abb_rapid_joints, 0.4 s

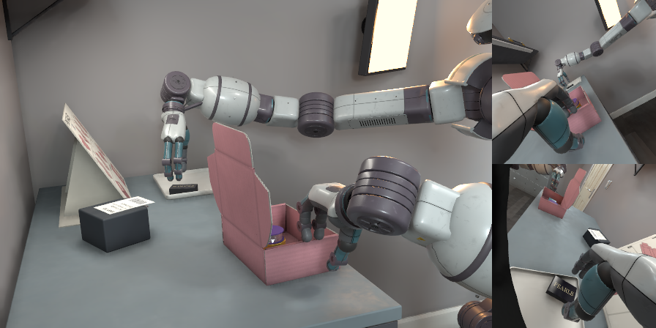R joints 115 35 -48 44 92 -93 -66, 943 -373 931, 1 0 -100, 29 96 0, 70, tips 21 13 153, 30 103 155, 5 104 155. L joints 79 53 -22 90 117 -81 -57, 743 305 930, 8 -45 -89, -15 88 -45, 50, tips 22 -23 153, 30 -93 155, 6 -93 154. Torso joints 290. Base. Camera 1026 1145 1283, -18 -96 -22, -98 19 -5
T_ROB_R: MoveAbsJ [114.7,35.2,-48.0,44.4,92.0,-92.9,-66.0], vmax, fine, tool0;
T_ROB_R: g_MoveTo 70.4;
T_ROB_R: Set_thumb [21.1,12.6,153.0];
T_ROB_R: Set_index [29.9,103.0,154.7];
T_ROB_R: Set_middle [5.5,103.7,154.8];
T_ROB_L: MoveAbsJ [79.3,52.5,-21.9,90.3,116.8,-81.3,-56.6], vmax, fine, tool0;
T_ROB_L: g_MoveTo 49.7;
T_ROB_L: Set_thumb [21.6,-23.0,153.1];
T_ROB_L: Set_index [29.8,-93.1,154.6];
T_ROB_L: Set_middle [5.8,-93.2,154.4];
Set_torso [289.7];
Set_base [0.0,0.0,0.0];

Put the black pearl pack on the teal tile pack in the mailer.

T_ROB_R: MoveAbsJ [112.6,34.6,-48.4,43.4,91.9,-91.5,-68.4], vmax, fine, tool0;
T_ROB_R: g_MoveTo 50.2;
T_ROB_R: Set_thumb [21.5,22.7,152.5];
T_ROB_R: Set_index [29.5,96.5,154.2];
T_ROB_R: Set_middle [5.5,97.8,154.2];
T_ROB_L: MoveAbsJ [79.4,52.5,-22.8,90.3,115.5,-81.6,-56.7], vmax, fine, tool0;
T_ROB_L: g_MoveTo 34.8;
T_ROB_L: Set_thumb [20.8,-23.1,153.2];
T_ROB_L: Set_index [30.6,-82.3,152.8];
T_ROB_L: Set_middle [5.3,-94.7,155.3];
Set_base [-0.1,0.1,0.0];
